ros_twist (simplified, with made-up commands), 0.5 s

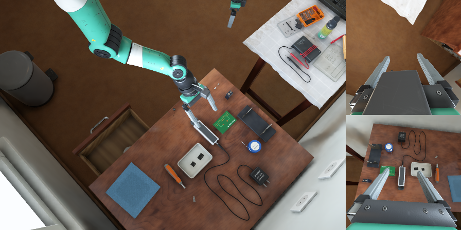R 366 -127 924, 62 -11 -78, -18 -98 0, 80. L 192 362 804, 0 0 -100, 44 -90 0, 80. Base. Camera 441 -443 2016, -16 22 -96, 82 57 0

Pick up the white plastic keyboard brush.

right_twist: {linear: {x: 0.000, y: 0.000, z: -0.090}, angular: {x: 0.00, y: 0.00, z: 0.00}}
right_gripper: {position: 0.080}
left_twist: {linear: {x: 0.001, y: 0.001, z: -0.091}, angular: {x: 0.00, y: 0.00, z: 0.00}}
left_gripper: {position: 0.080}
cmd_vel: {linear: {x: 0.000, y: 0.000}, angular: {z: 0.000}}
